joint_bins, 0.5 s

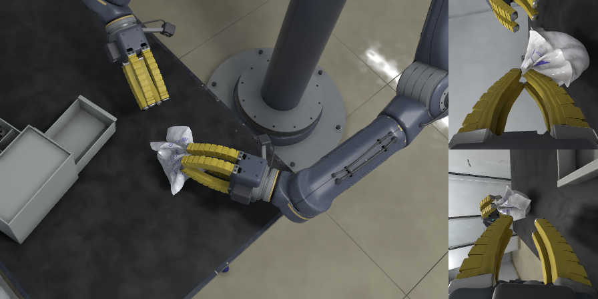R joints 40 24 -53 80 104 -46 47, 662 17 85, 28 86 -42, -13 -40 -91, 41. L joints 32 25 -26 63 139 -66 14, 715 156 113, 41 -91 -8, 1 9 -100, 0. Camera 1103 449 1115, -40 -22 -89, -68 73 12

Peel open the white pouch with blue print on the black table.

128 128 128 128 128 128 128 93 135 132 130 101 138 100 121 0
